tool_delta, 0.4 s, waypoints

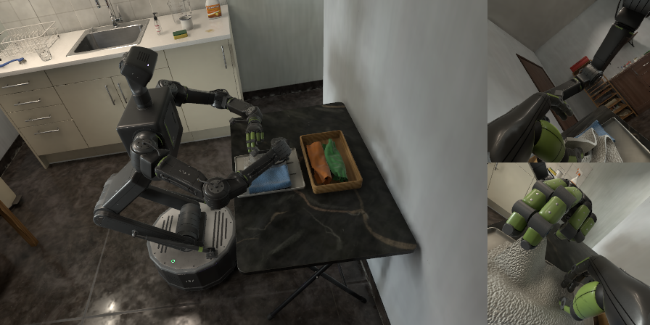R 4 994 1132, 1 97 26, 1 -26 97, 12, tips 15 33 125, 24 60 125, 6 61 126, -10 40 66, -22 39 59. L -99 936 1111, -1 62 -78, 0 78 62, 55, tips 15 -12 124, 23 -81 125, 7 -82 125, -10 -41 66, -21 -39 60. Base. Camera 1029, -10 66 74, 99 15 0

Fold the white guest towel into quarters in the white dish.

R500509464500500501501t500499500i500500500m500500499r500500500l500500500 L500500500t500500500i500500500m500500500r500500499l500500500 B500500500
